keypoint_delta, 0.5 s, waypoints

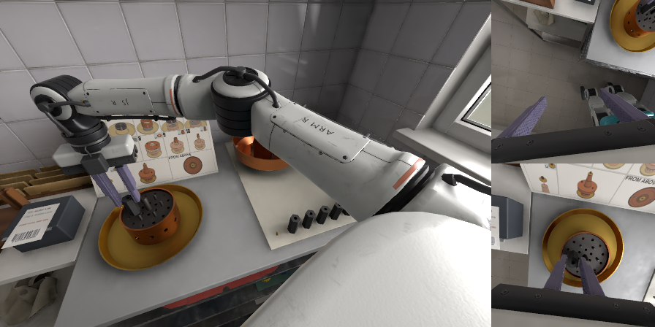R -303 377 312, 1 100 -1, 95 0 32, 31. L -390 238 -68, 0 100 0, 77 0 64, 128. Base. Head -40 40. Camera 1367, 0 64 77, 100 0 0

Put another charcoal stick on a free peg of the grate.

R541437499494500497505500501 L500500500 B500500500
